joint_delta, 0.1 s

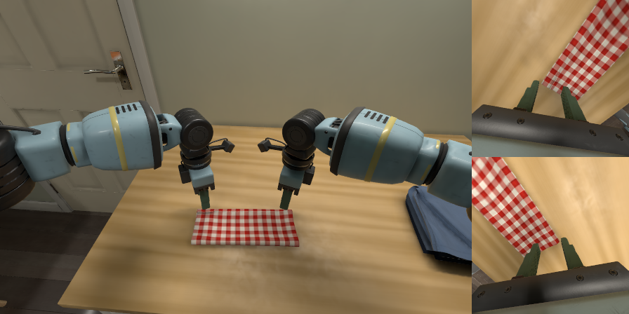R joints 115 20 -94 75 91 -84 -18, 579 -97 845, -6 3 -100, 95 -30 -6, 41. L joints 117 25 -98 81 93 -82 -9, 565 123 843, -6 -2 -100, -90 -42 6, 43. Torso joints 380. Base. Head 5 40. Camera 209 7 1292, 76 6 -65, 8 -100 0

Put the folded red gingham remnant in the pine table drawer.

R496508501516500504592504 L499511495517506513594500 T501 B500500500 E500500
